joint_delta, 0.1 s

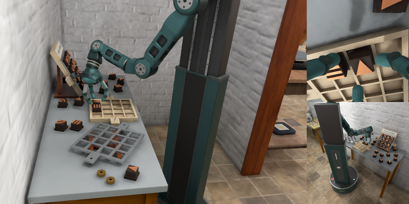R joints 82 23 81 38 -105 106, 192 -391 65, -8 13 -99, -99 -8 7, 59, tips 0 -39 153, 33 19 153, -32 19 152. Torso joints 733. Base. Camera 1059 562 637, -75 -52 -41, -60 79 9

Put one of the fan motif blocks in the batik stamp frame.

R470485547510523555502t500500500i501501500m498501500 B500500500
